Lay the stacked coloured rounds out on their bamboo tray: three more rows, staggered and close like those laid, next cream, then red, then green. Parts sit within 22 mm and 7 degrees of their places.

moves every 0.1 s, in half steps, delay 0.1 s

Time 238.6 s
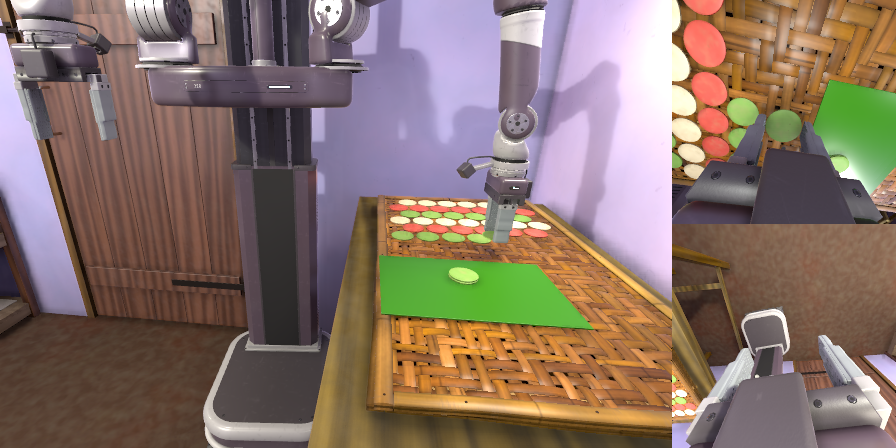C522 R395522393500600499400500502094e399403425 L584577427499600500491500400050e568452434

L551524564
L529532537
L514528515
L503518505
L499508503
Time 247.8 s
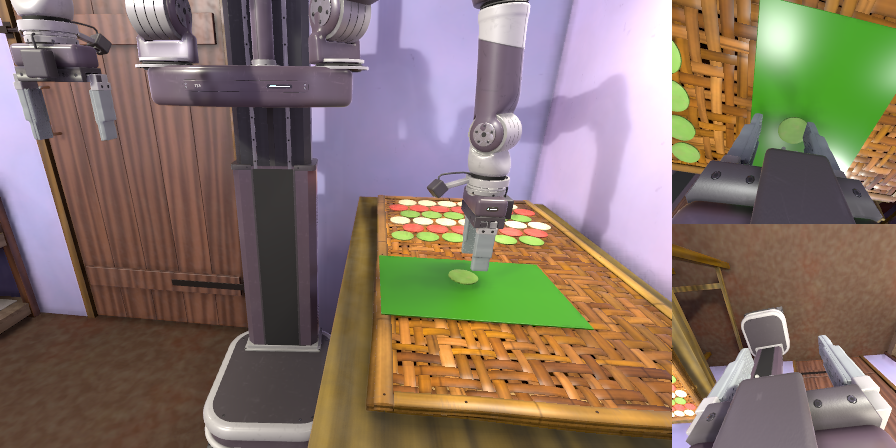C522 R395522393500600499400500502094e399403425 L561579398500600501491501400060e552453410

L477512484
L491510495
L498506501
L498502501
hold
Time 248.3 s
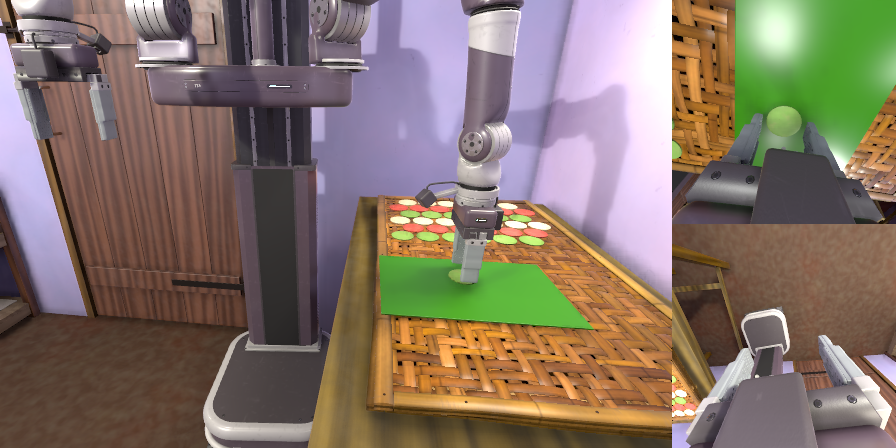C522 R395522393500600499400500502094e399403425 L557582395500600501491501400060e548456406

hold
hold
L501506502
L501514502
L499512503
L499506503
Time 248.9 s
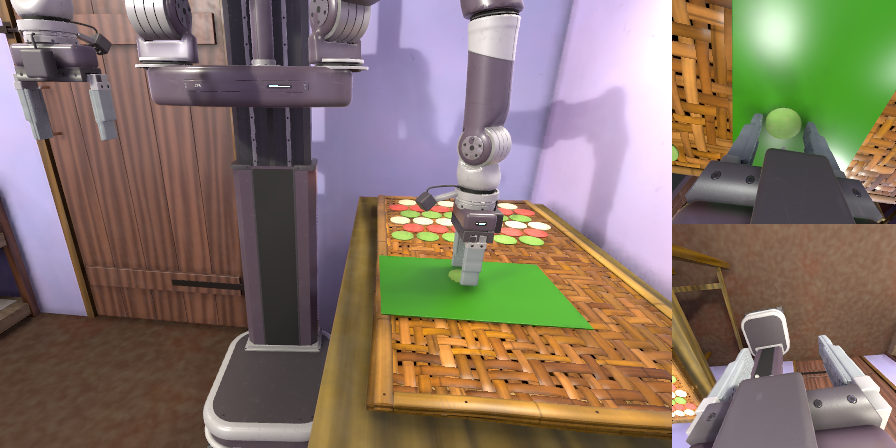C522 R395522393500600499400500502094e399403425 L557584395499600501491501400060e548458406

hold
hold
L498498501500500500494
hold
hold
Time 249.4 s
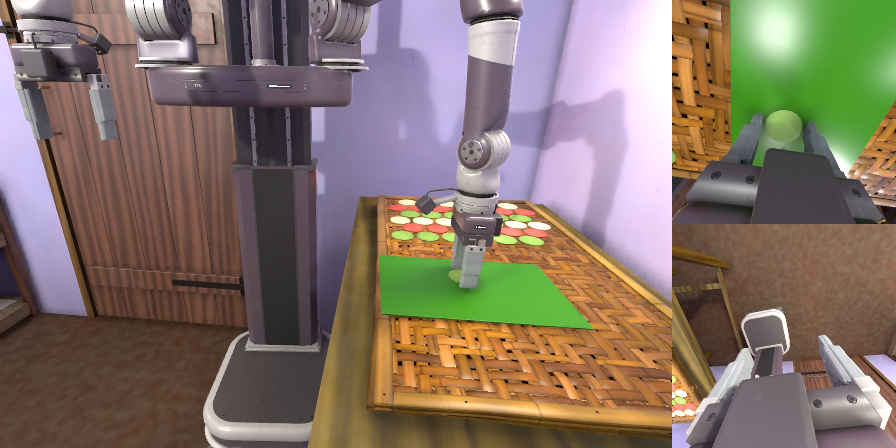C522 R395522393500600499400500502094e399403425 L557585395499600501491501400058e548459406

hold
L499498503500500500496
hold
hold
L498498501
hold
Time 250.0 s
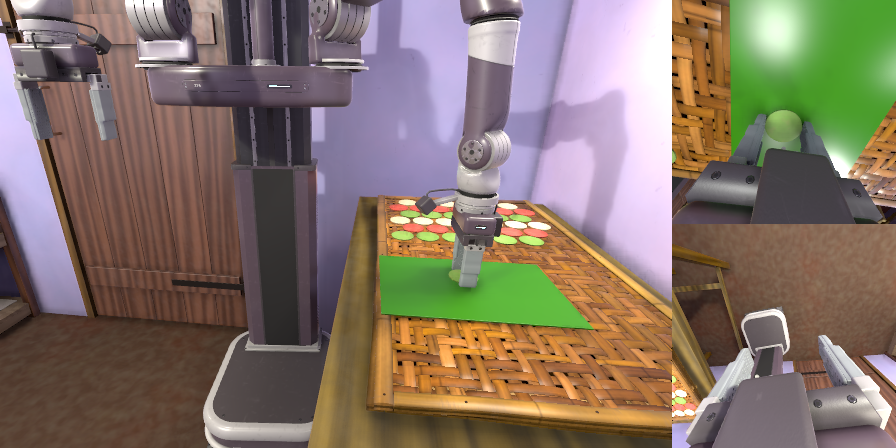C522 R395522393500600499400500502094e399403425 L557585395499600501491501400050e548459406

hold
L499494503
L503480505
L511466510
L537464526
L565470542
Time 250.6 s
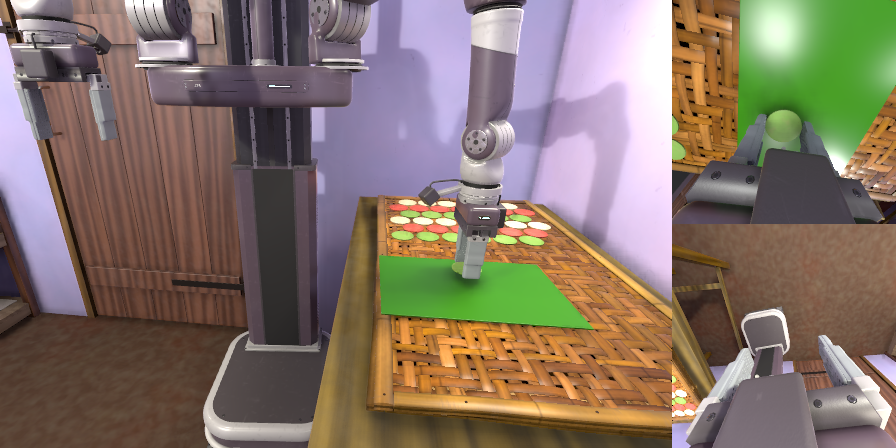C522 R395522393500600499400500502094e399403425 L559580396499600501491501400050e549455407

L581484552
L587494556
L587498556
L587498556
L588498558
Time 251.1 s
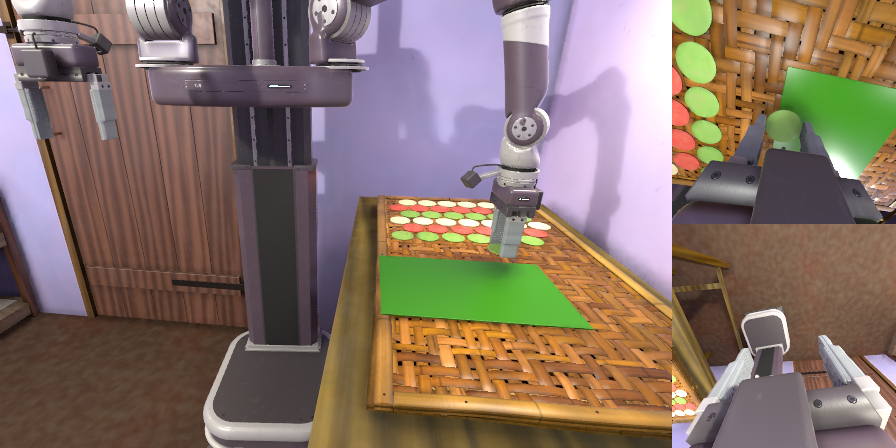C522 R395522393500600499400500502094e399403425 L582577410499600500491500400050e562453421

L588498558
L588498558
L586498558
L587498556
L587500556
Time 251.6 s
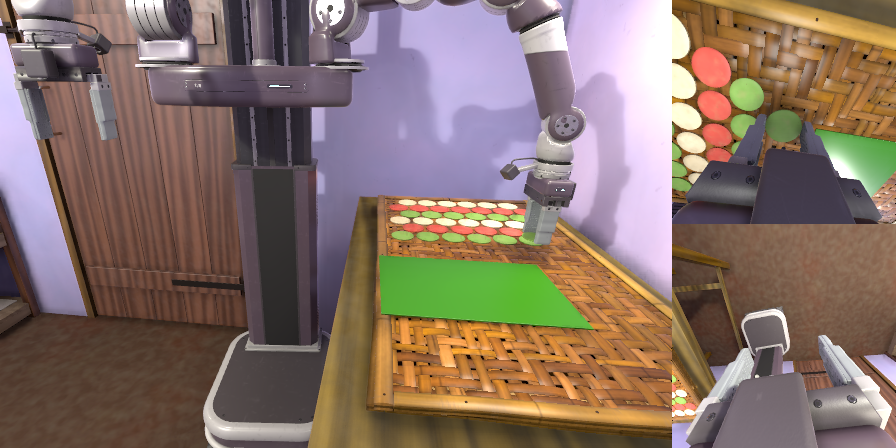C522 R395522393500600499400500502094e399403425 L606577426498600500491500400050e572459437

Re499496494 L584508555e514526524
L575518550e518562538
L550530536499500498500e506570530
L524530517e499556516
L507520505
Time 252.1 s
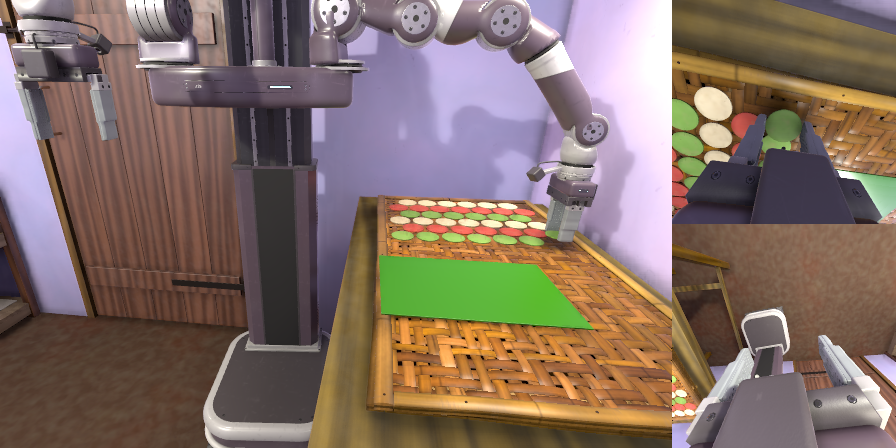C522 R395522393500600499400500502094e399403425 L625582437499600500491500400050e577474448

L501512502
L498506501
hold
hold
hold
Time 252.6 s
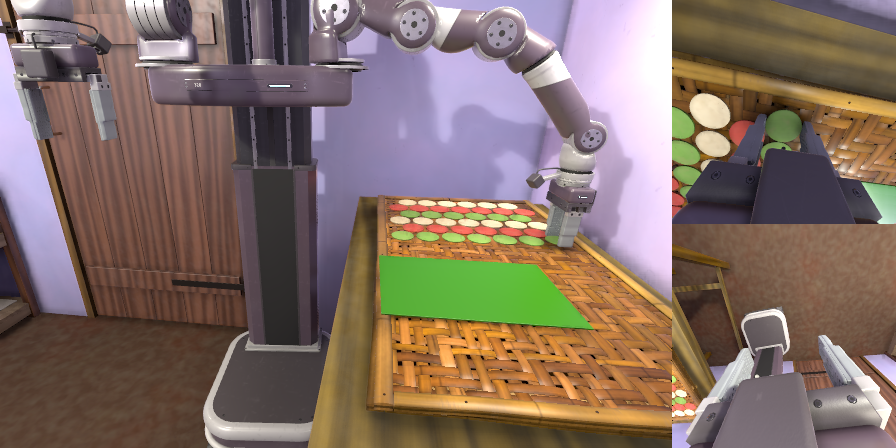C522 R395522393500600499400500502094e399403424 L625585438499600500491500400050e577479448

L498496501500500500505
hold
hold
L498498501
L498496501
L498480501
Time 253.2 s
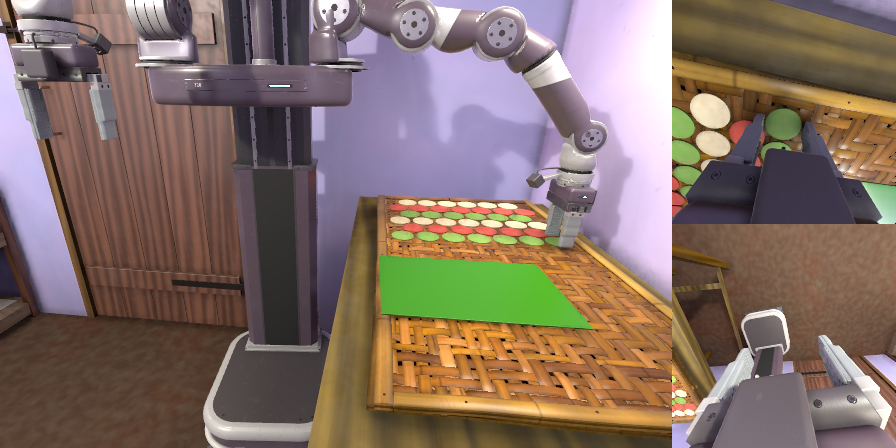C522 R395522393500600499400500502094e399403424 L625585438499600500491500400055e577479448

L496462497
L486440485
L476428469500500500539
L462432449
L451446435
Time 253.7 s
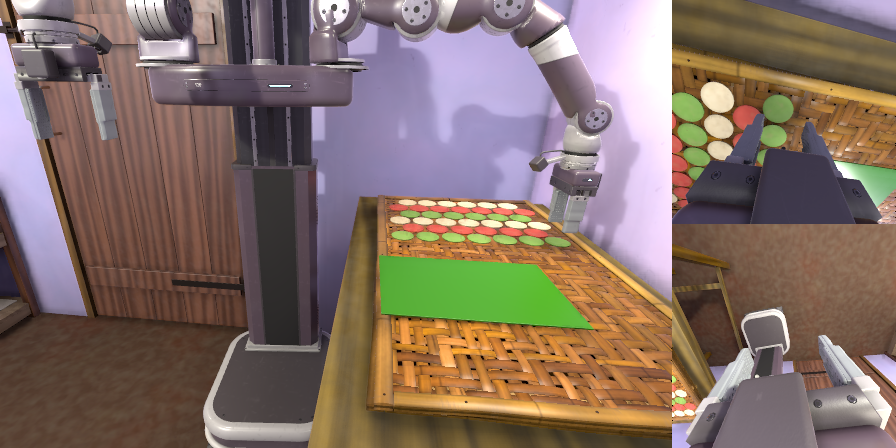C522 R395522393500600499400500502094e399403424 L623573434500600500491500400066e577464445

L447456428
L448460425
L449462427
L452466432
L462474449
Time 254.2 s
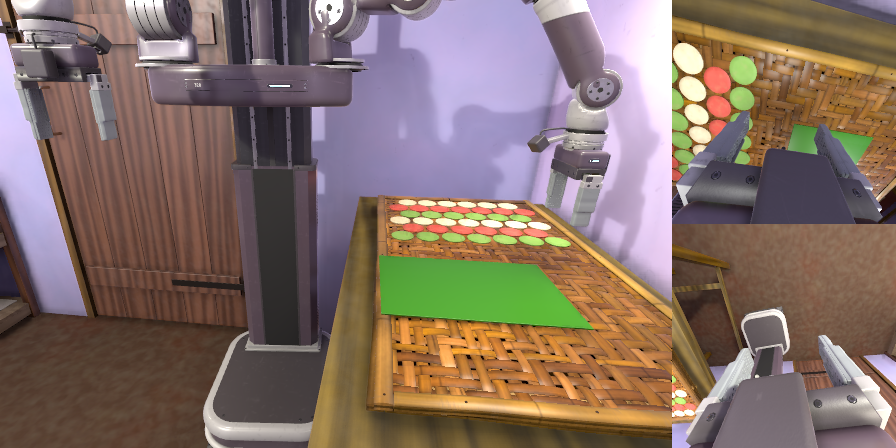C522 R395522393500600499400500502094e399403424 L610561415500600501491501400094e570449432

L476482469
L487490486
hold
hold
hold
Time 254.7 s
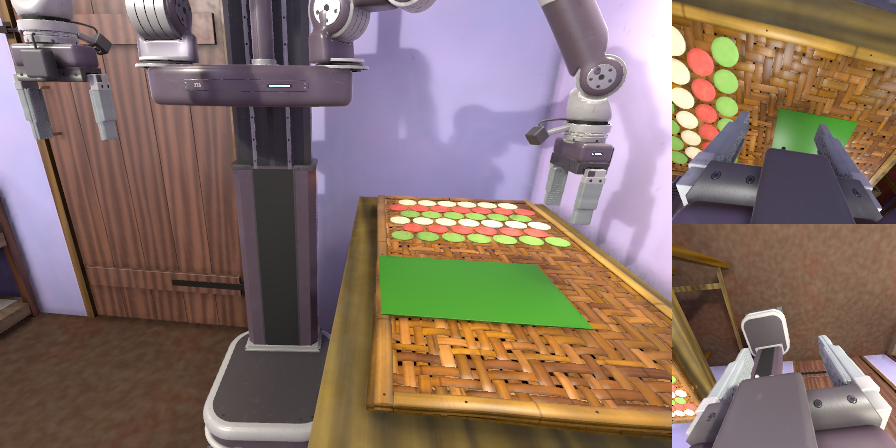C522 R395522393500600499400500502094e399403424 L604557407500600501491501400094e567445427

hold
hold
hold
hold
hold
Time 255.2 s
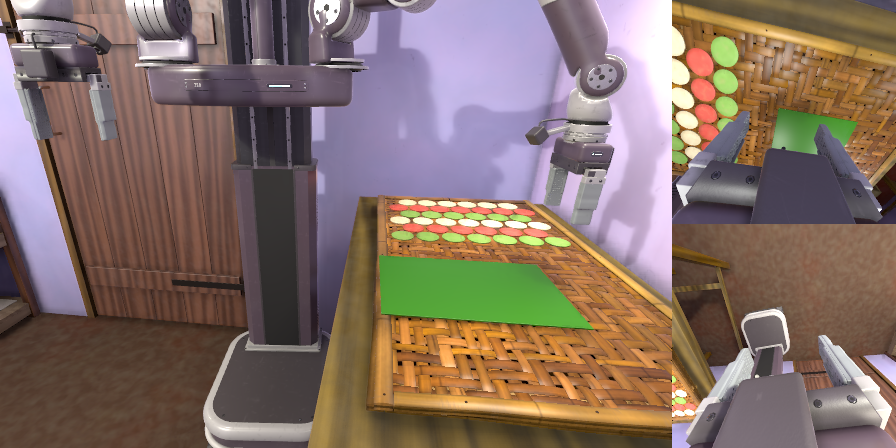C522 R395522393500600499400500502094e399403424 L604557407500600500491500400094e567445427

hold
hold
hold
hold
hold
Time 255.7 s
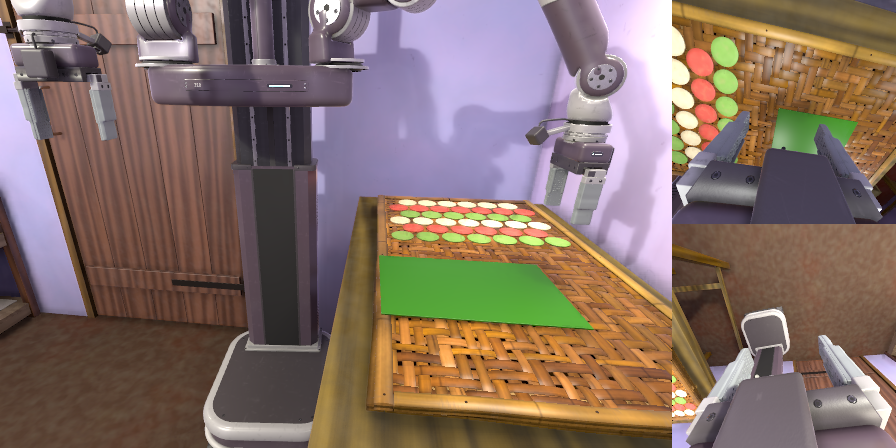C522 R395522393500600499400500502094e399403424 L604557407500600500491500400094e567445427

done
